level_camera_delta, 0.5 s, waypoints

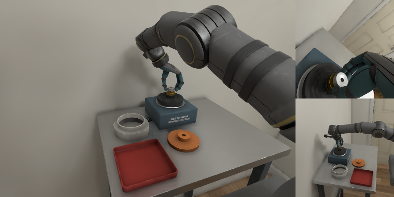R 101 238 643, 0 100 0, 99 0 15, 29, tips 12 18 104, 18 60 105, 4 59 105. Base. Camera 374, 1 41 91, 100 -2 0

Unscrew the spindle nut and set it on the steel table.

R500499501500420500479t501514497i500491498m500495499 B500500500
